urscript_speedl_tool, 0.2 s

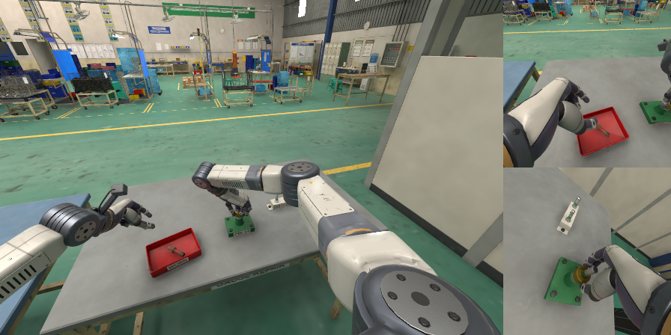R -52 556 574, 1 100 -1, 99 -1 11, 23, tips 12 28 123, 23 70 125, 7 63 125, -10 43 56, -22 42 51. L -321 455 438, 48 82 31, 53 1 -85, 22, tips 15 -21 124, 15 -73 126, 6 -43 74, -10 -40 66, -22 -39 60. Base. Camera 644, 0 52 86, 100 0 0

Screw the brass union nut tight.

speedl(in_tool([0.000, 0.000, 0.000, 0.00, 0.00, 0.00]), a=5) # right
rq_move(184) # right
set_thumb([-0.050, -0.121, 0.031]) # right
set_index([0.012, 0.072, 0.016]) # right
set_middle([0.004, 0.062, 0.019]) # right
set_ring([0.000, 0.000, 0.000]) # right
set_little([0.000, 0.000, 0.000]) # right
speedl(in_tool([0.000, 0.000, 0.000, 0.00, 0.00, 0.00]), a=5) # left
rq_move(197) # left
set_thumb([0.000, 0.000, 0.000]) # left
set_index([0.000, 0.000, 0.000]) # left
set_middle([0.000, 0.000, 0.000]) # left
set_ring([0.000, 0.000, 0.000]) # left
set_little([0.000, 0.000, 0.000]) # left
set_base([0.000, 0.000, 0.00])
